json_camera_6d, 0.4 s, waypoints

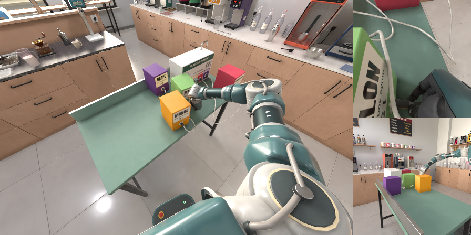R 107 -93 872, -47 19 86, 88 19 44, 0, tips 9 44 122, 15 60 126, 7 45 63, -10 43 56, -22 42 51. Base. Camera 690, 0 -61 -79
{"arm": {"position": [0.107, -0.093, 0.872], "rotation": [0.075, -0.963, 0.259, 0.877, 0.187, 0.442], "gripper": 0.000, "thumb": [0.009, 0.044, 0.122], "index": [0.015, 0.060, 0.126], "middle": [0.007, 0.045, 0.063], "ring": [-0.010, 0.043, 0.056], "little": [-0.022, 0.042, 0.051]}, "base": [0.000, 0.000, 0.000]}

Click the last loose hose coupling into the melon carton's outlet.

{"arm": {"position": [0.094, -0.104, 0.874], "rotation": [0.071, -0.967, 0.246, 0.869, 0.181, 0.460], "gripper": 0.000, "thumb": [0.020, 0.077, 0.102], "index": [0.025, 0.017, 0.100], "middle": [0.007, 0.045, 0.063], "ring": [-0.011, 0.042, 0.056], "little": [-0.021, 0.041, 0.051]}, "base": [0.000, 0.000, 0.002]}
